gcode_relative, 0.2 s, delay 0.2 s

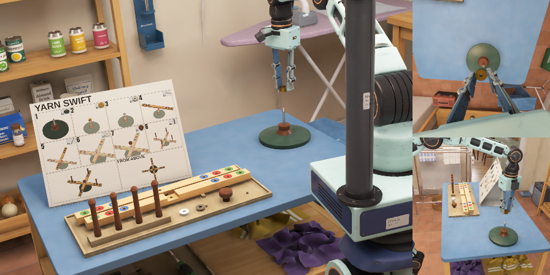R 692 -4 1013, -1 0 -100, 87 50 -1, 31. Camera -1073 648 1677, 89 -19 -40, -25 -96 -9

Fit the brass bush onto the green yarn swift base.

G91 G1 X0.8 Y-0.3 Z-7.3 A0.0 B0.0 C0.0 S0.0
